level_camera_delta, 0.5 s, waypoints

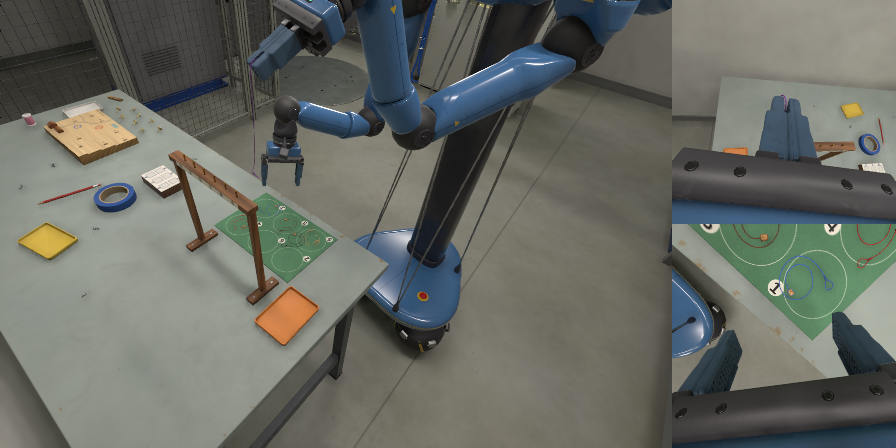R -127 691 856, -10 98 -18, -95 -15 -26, 94. L -95 204 510, -68 51 -53, -64 -8 76, 4. Camera 771, 5 71 70, 100 -7 0

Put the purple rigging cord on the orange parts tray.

R500500500 L541674458506494482501
